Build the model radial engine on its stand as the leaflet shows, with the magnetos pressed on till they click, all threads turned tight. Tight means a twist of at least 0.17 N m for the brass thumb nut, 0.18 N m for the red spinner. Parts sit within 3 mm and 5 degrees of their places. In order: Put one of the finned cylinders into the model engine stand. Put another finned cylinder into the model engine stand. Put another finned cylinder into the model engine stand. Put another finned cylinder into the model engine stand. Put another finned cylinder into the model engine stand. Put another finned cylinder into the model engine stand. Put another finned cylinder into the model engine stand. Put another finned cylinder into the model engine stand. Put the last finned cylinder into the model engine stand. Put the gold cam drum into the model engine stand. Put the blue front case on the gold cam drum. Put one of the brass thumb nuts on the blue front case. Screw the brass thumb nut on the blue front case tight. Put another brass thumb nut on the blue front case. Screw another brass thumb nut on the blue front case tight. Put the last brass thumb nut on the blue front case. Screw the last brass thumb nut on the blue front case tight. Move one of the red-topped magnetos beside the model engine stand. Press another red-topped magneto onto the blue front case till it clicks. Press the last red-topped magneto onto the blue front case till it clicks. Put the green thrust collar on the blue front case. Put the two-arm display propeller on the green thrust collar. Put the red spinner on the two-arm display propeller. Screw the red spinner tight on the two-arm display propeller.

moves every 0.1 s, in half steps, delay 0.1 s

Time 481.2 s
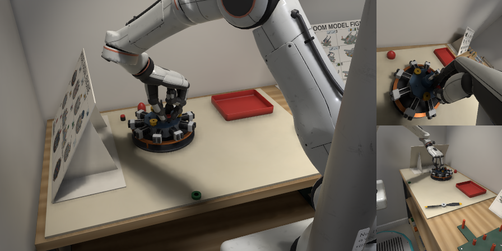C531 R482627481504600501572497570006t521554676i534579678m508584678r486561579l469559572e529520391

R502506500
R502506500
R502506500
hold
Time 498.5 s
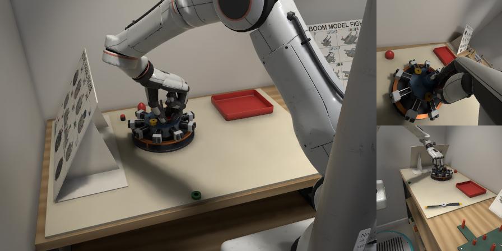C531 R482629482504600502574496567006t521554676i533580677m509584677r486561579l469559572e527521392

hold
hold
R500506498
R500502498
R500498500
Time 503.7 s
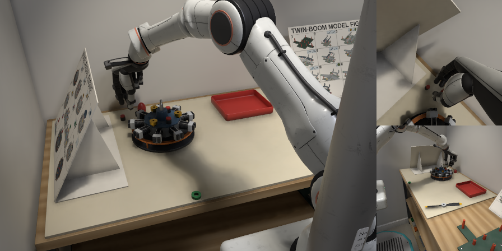C531 R444634517498600502445497584024t521544676i534589678m509589678r486557594l470555584e526538411

hold
R490506496t500498500i500501500m500501500
R476516495
R474530495
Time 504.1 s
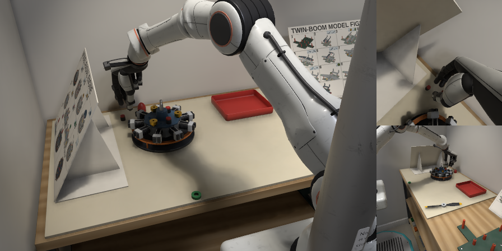C531 R442635516498600502445497584025t521543676i534590678m509590678r486557594l470555584e526538411

R482534497
R492536498
R498530498
R502522498
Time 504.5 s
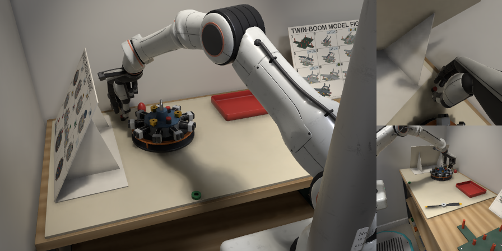C531 R438643516499600502445497584027t521542676i534590678m509590678r486557594l470555584e523543413

R502514498
R502508498
hold
hold
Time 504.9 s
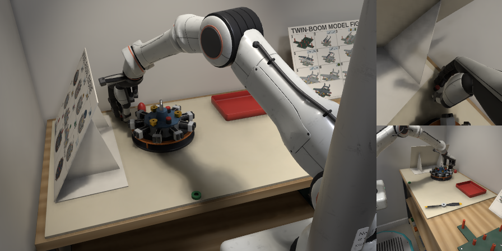C531 R438646516498600502445497584027t521542676i534590678m509590678r486557594l470555584e522545414

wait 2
Rt500502500i500496500m500497500
Rt500505500i500494500m500495500
Ri500494500m500495500
Rt500504500i500494500m500495500
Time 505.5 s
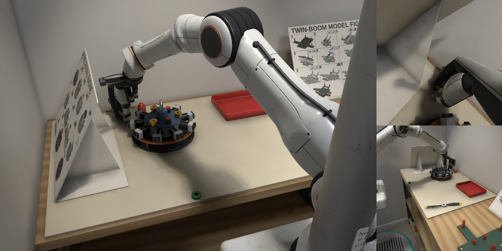C531 R438646516498600503445497584020t521545676i534586678m509587678r486557594l470555584e522545414

Rt500504500i500494500m500495500
Ri500494500m500495500
Rt500504500i500494499m500495499
Rt500499500i499498499m500498499
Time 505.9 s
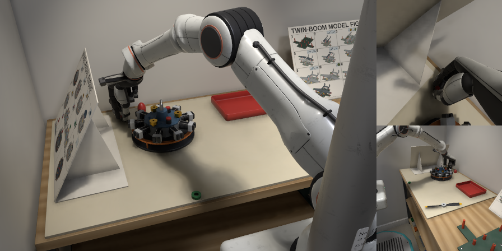C531 R438646516498600503445497584010t521549677i534579679m509581678r486557594l470555584e522545414

Rt501505499i499497499m500498499r500500499
Rt501510497i499496499m500497499r500500496l500501497
R504494500t502514496i499494498m500495498l501500496
R504476498r500500496l501501496
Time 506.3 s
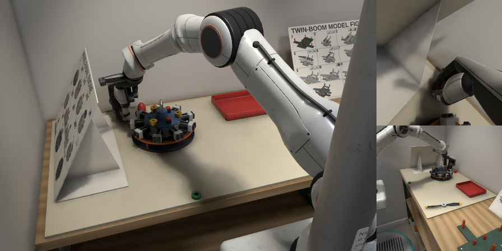C531 R438646516498600502445497584008t521550676i534578678m509580678r486557591l470556582e522545414

R504456496500498500500t501513496i498493497m500494497r500500496l501501496
R515438487500496500500i498493498r500500496
R529432473500494500500r500501496l500501497
R550434454500492500500r500501496l500501497
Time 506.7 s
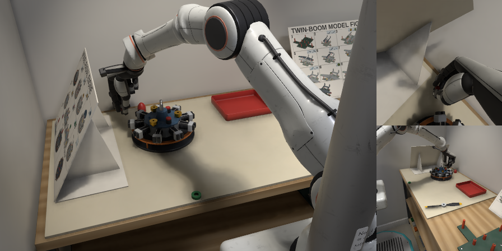C531 R440637514498600503444497583007t521550676i534578678m509580678r486557586l470557578e524540412

R567442439498488500500
R573454435498486500500r499501496l500501497
R573462435498486500500
R565472439498486498500
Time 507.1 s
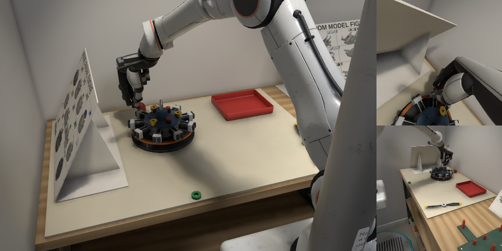C531 R454625501497600504437496577007t521550676i534578678m509580678r486558582l469558574e535523401

R558480449496488498500t502512497r500502498l500501498
R548494458496492498500
R538506468498494500500
R523518479498496500500
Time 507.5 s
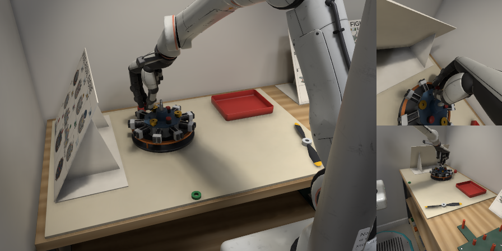C531 R465622491497600503431496572007t521550677i534578678m509580678r486560580l469560572e544513391

R510522492
hold
R502502498
hold
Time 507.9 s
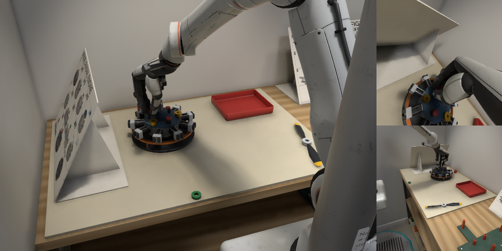C531 R467625489497600502430496571007t521550677i534578678m509580678r486560579l469560572e545513391

hold
R498500500
R496502502
R498504502
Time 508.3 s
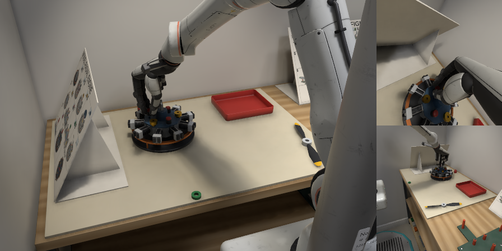C531 R467626489497600502430496571007t521550677i534578678m509580678r486560579l469560572e545513391

R502504500
R502504498
R502504498
R502504498
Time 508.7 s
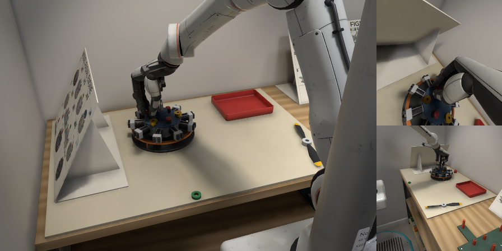C531 R466627489497600502430497571007t521550677i534578678m509580678r486560579l469560572e544514392

R502504498
hold
hold
R502498500t503513496m499495498r499501500
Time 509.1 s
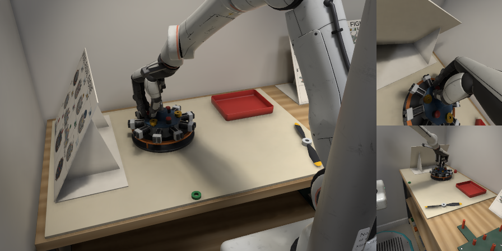C531 R466628489497600502430497571007t521550677i534578678m509580678r486560579l469560572e544514392

hold
hold
R502500500
R502502500t501509497i499495498m500497499
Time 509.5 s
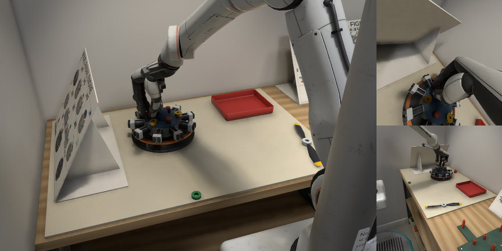C531 R466628489497600502430497571007t521550676i534578679m508580678r485560580l469560572e544514392

R502504498m500496499
R502504498t501511497i499494498
R502506498t502510497i499495498
R502508498t502511497m500496498
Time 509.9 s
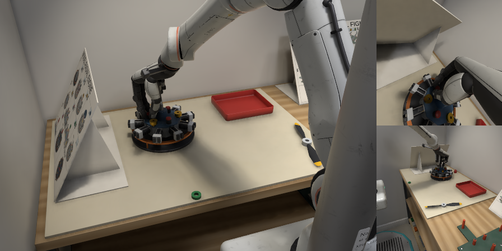C531 R466629489497600502430496571007t521550676i534578678m509580678r485561580l469560572e544514393

R502508500t502513496i498494498m500496498
R502510500m500496498
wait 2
R502504500
R502500500
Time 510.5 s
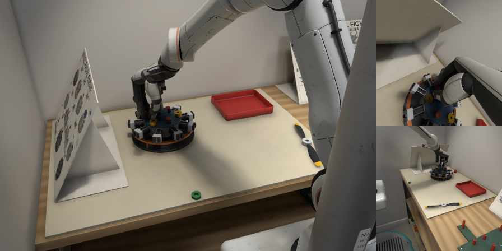C531 R466629489497600502430496571007t521550676i534577678m509579677r485561580l469560572e544514393

R502498500
R502496500
R502494500
R502494500
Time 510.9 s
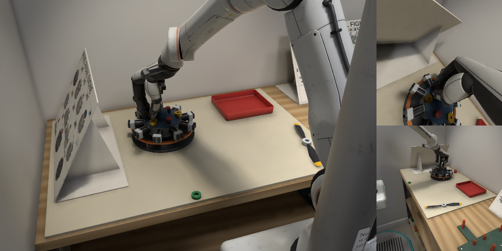C531 R466629489497600502430497571007t521550676i534578678m509579678r485561580l469560572e544514393

R502494500
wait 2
Rt500507498i499497499m500498499
Rt500499500i500499500m500499500
Ri500501500m500501500
Rt500499500i500502500m500502500
Rt500499500i500503500m500503500
Rt500498500i500503500m500503500
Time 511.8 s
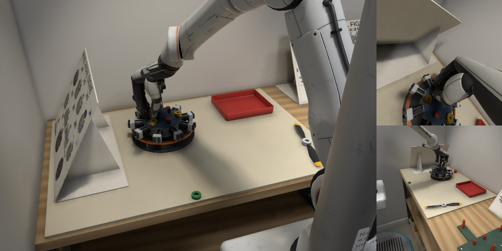C531 R466629490497600502430496571012t521547677i534580679m509581678r485561580l469560572e544514393

Rt500493500i500510500m500508500r500500504l501498505
Rt500494500i500508500r500498505l500498504
Rt500498500r500497510l501497508
Rt500502500l500499505
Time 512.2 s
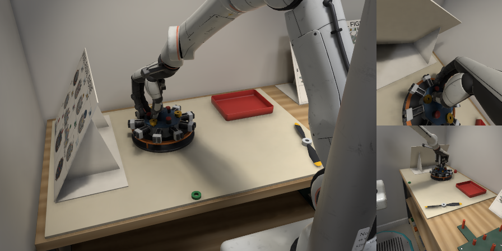C531 R466629490497600502430496571026t521541677i534589679m509589678r486559584l469558576e544514393

R502486498r500500505l500501504
R504464498r500500503l501500502
R509450484r500500503l501500502
R520456461
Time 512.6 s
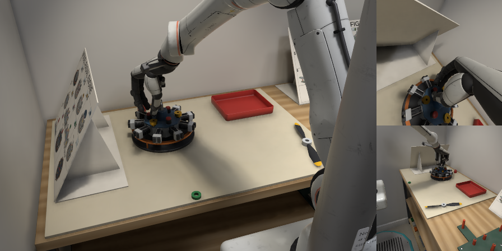C531 R467624489497600503430496571024t521544677i534589679m509589678r486558591l469557581e545513391

R526470447i500500499r500500502l500499502
R526484451
R520494465l501499501
R511500484l501500501
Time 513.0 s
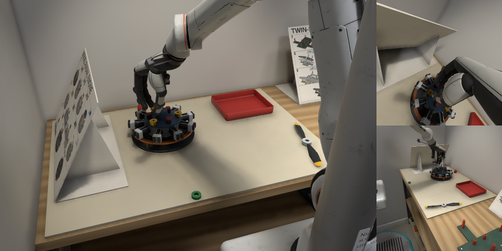C531 R471618479497600503430496571024t521544677i534589678m509589678r486557594l469556584e551508382

Rl501500501
R502500498
hold
Rt500498500i500503501m500499499
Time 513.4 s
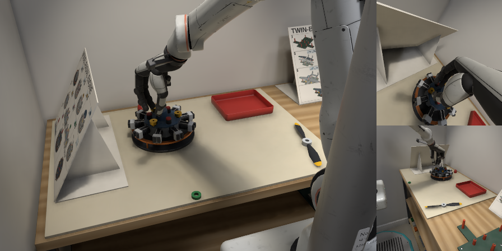C531 R472619478497600502430496571024t521544677i534589678m509589678r486558594l470556585e551507380

Rt499486503i498518504m499489492
Rt500467503i496534504m498474466
Rt500451500i491547499m499475445
Rt501460497i494541495m501485446
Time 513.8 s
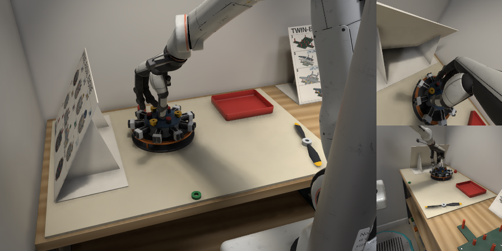C531 R472619478497600502430497571050t521521680i531616682m507568654r486558594l470556585e551507381

Rt501472495i492524494m502498464
Ri495509497
Rm500501494
Rm500501498
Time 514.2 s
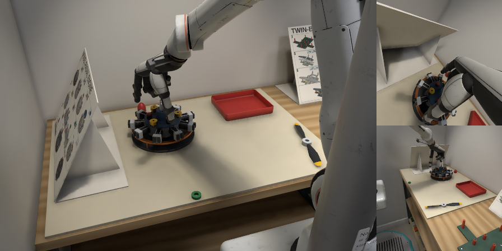C531 R472619478497600502430497571099t522485675i522649676m509561607r486558594l470556585e551507381

hold
R504492496500502500500t500511502i500495502
R506482490500506500500t500517502i500489502
R511480482500512500500t500516501i500489501
